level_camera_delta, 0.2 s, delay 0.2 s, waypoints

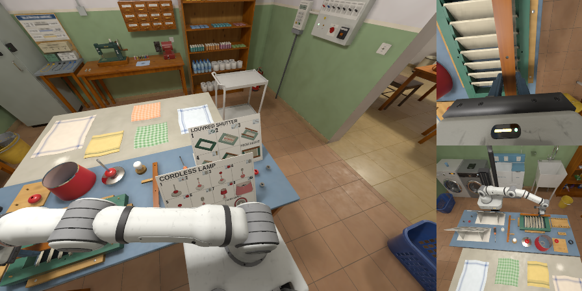R -656 639 71, 1 100 1, 30 1 -95, 27. Base. Camera 772, 0 75 66, 100 0 0

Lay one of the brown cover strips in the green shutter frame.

R496522492498500501473 B499500500
